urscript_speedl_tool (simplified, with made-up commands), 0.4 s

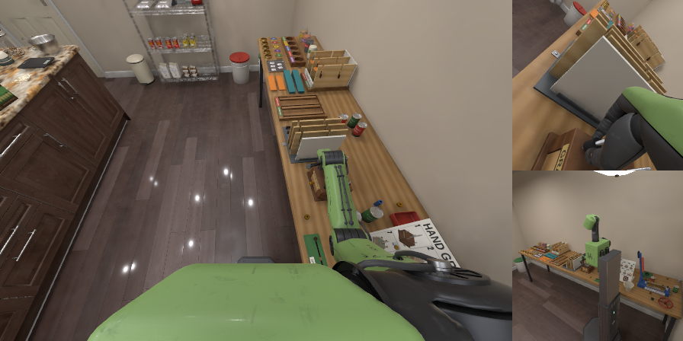R 313 691 458, 22 97 -2, 10 0 100, 3, tips 16 34 124, 16 60 125, 7 45 63, -10 43 55. Base. Head 0 58. Camera 803, 0 85 53, 100 0 0

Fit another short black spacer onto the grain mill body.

speedl(in_tool([0.004, 0.001, 0.012, 0.00, 0.00, 0.00]), a=5)
rq_move(255)
set_thumb([0.000, 0.000, 0.000])
set_index([0.000, 0.000, 0.000])
set_middle([0.000, 0.000, 0.000])
set_ring([0.000, 0.000, 0.000])
set_base([0.000, 0.000, 0.000])
set_head([0.00, 0.00])
